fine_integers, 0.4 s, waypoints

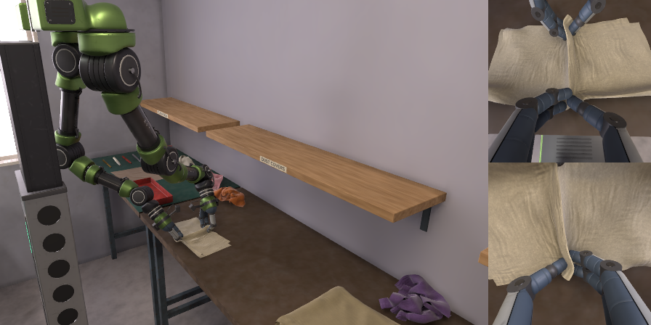R 476 12 797, -6 2 -100, -2 100 2, 0, tips 0 -11 142, 12 4 144, -12 7 144. L 340 7 800, 55 4 -84, -8 -99 -10, 0, tips 0 4 141, 12 -5 143, -12 -11 144. Base. Camera -201 -1285 1607, 52 79 -33, 83 -55 0
47594,1249,79678,352,-30852,-330,0,0,-1116,14231,1151,414,14412,-1152,650,14370,34049,676,79985,-29404,1528,-8739,0,0,448,14145,1152,-494,14344,-1151,-1103,14442,0,0,0

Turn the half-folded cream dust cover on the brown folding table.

47567,1227,83019,363,-30814,-1007,0,0,-462,14046,1152,-186,14212,-1151,233,14290,34065,732,83263,-29530,511,-8702,0,0,275,14142,1152,-297,14370,-1152,-687,14381,-8,3,0
